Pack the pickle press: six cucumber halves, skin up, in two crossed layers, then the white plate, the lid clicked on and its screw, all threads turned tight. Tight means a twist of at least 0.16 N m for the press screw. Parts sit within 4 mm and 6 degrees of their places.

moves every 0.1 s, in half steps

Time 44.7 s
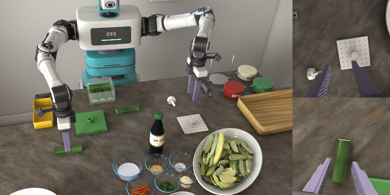C538 R425748482500600500475500597050e396680552 L560723541500600500525500403051e576658614

hold
hold
R500516500502500500496
R500530500
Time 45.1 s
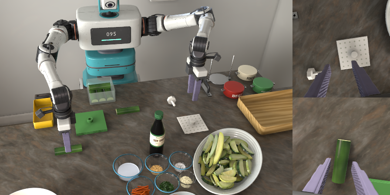C538 R425749482500600500475500597050e397681551 L560723541500600500525500403051e575658614

R500528500
R498518500500500500485
R498510500
R500502500
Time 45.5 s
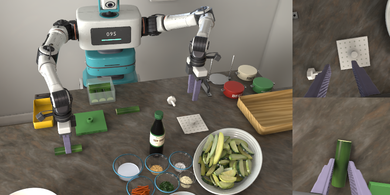C538 R425753482500600500475500597033e397683551 L560723541500600500525500403051e575658614

R500482504
R502458512
R509442536
R517440562
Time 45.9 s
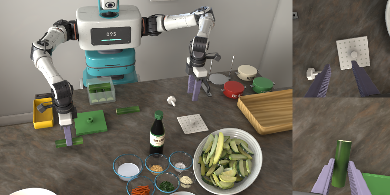C538 R427744488500600500475500597033e391678552 L560723541500600500525500403051e575658614

R522448586 L500500500
R526458604500500498500e428452523
R530468613
R532476621
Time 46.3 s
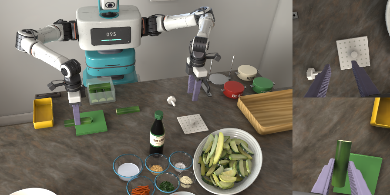C538 R433736511500600499475501597033e375667557 L560723541500600500525500403051e575658614

R532482623
R532486623
R532488623e488474514
R534492623e498472512
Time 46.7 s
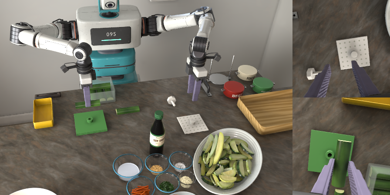C538 R441733538500600499475501597033e369662562 L560723541500600500525500403051e575658614

R534494625e508474508
R534496625e516476506
R530498613e524476504
R526500596
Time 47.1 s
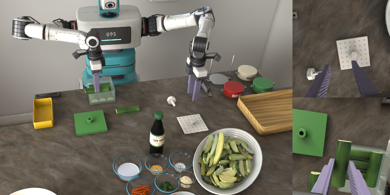C538 R448732563500600499475501597033e372656563 L560723541500600500525500403051e575658614

R519500572
R513502550
R508500526
R504500510
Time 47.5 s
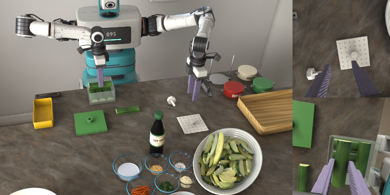C538 R450732573500600500475500597033e376653563 L560723541500600500525500403051e575658614

hold
hold
R500516500
R500534500
R500550500
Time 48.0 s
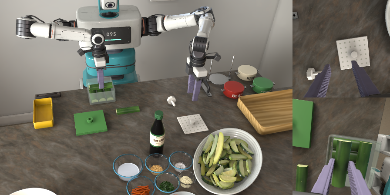C538 R450736573500600500475500597033e377655562 L560723541500600500525500403051e575658614

R502556500500498500500
R500546500e512514492
R500530500
R500516500
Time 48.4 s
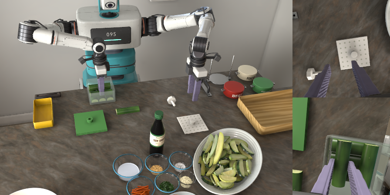C538 R451746573500600500474500597033e379659560 L560723541500600500525500403051e575658614

R500510500500498500506
hold
hold
hold
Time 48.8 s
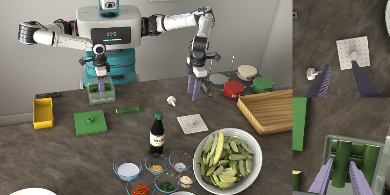C538 R451747573500600500473500596039e379659559 L560723541500600500525500403051e575658614

R500496500
R500474500
R498456504500502500461
R491470530
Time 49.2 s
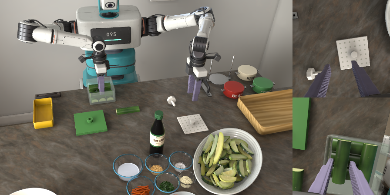C538 R450742573500600500474500596039e378657561 L560723541500600500525500403051e575658614

R483494552
R489506538
R496510514
R500512502
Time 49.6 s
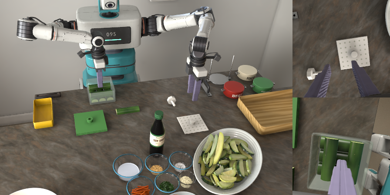C538 R448742581500600500474500597000e378656561 L560723541500600500525500403051e575658614

R500514500
R500520500
R500524500
R502516496
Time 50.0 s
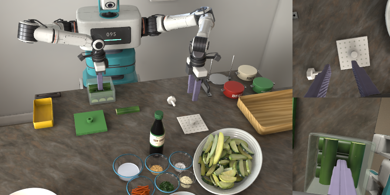C538 R448746580500600500474500597000e379658560 L560723541500600500525500403051e575658614

R502504492
R504498488e502494502
R504498484
R506498484
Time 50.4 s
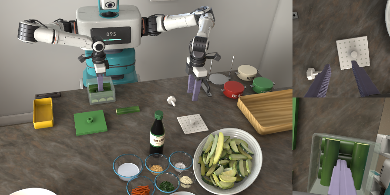C538 R449747579500600500474500597000e379658560 L560723541500600500525500403051e575658614

R504498486
hold
hold
hold
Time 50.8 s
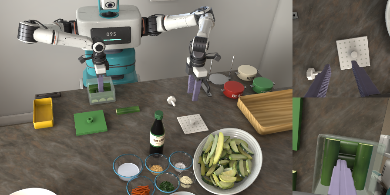C538 R449746576500600501474500597000e379658560 L560723541500600500525500403051e575658614

R500480500
R502454500
R510434494
R522428486500500500540
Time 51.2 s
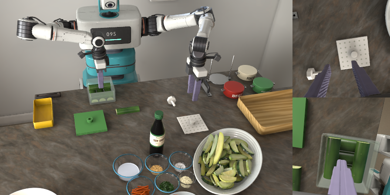C538 R450738576500600500474500597000e378655562 L560723541500600500525500403051e575658614

R549444463500502500540
R577470445500500502540
R589498436500500502540e584504486
R589518434500500500540e584514488
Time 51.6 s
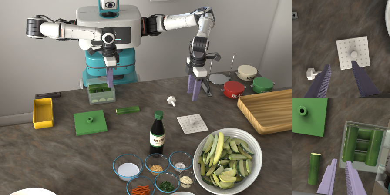C538 R465730565499600501475499597032e391653560 L560724541500600500525500403051e575658614

R583536436
R577552443498500498500
R561562455
R543562467
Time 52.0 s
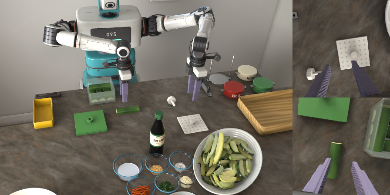C538 R481740552499600501475499597050e407661557 L560723540500600500525500403051e575658614

R524550480
R512536490
R504520498
R502506500
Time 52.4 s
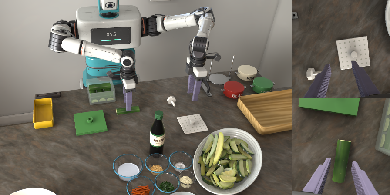C538 R485748550500600501474499597050e411666556 L560723541500600500525500403051e575658614

hold
hold
R500514500500500500496
R500528500
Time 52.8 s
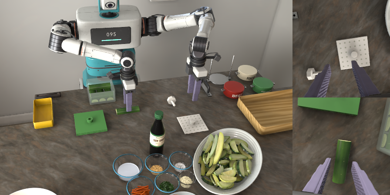C538 R485750550500600500475500597050e411666556 L560723541500600500525500403051e575658614

R500528500
R500520500
hold
R500502500500500500485
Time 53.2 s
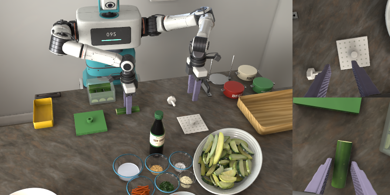C538 R485754550500600500475500597036e412669555 L560723541500600500525500403051e575658614

R500500500
R500496500
R498476502
R494452504500500500497
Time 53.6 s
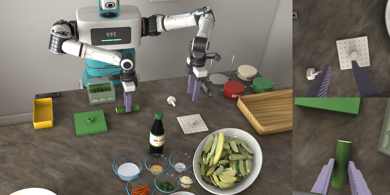C538 R485752550500600500475500597033e412668556 L560723540500600500525500403051e575658614

R480430514
R461420531
R437428549e434446513
R419446563e420450515
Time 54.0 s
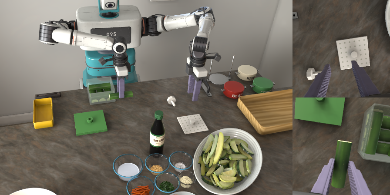C538 R474734558501600500474500597033e401658558 L560723541500600500525500403051e575658614

R407466574
R405482576
R413496568
R429504557
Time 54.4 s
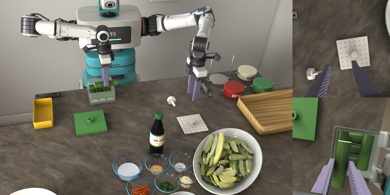C538 R455731574501600500474501597033e383652562 L560723541500600500525500403051e575658614

R449506541
R466506527
R484504512
R496502504
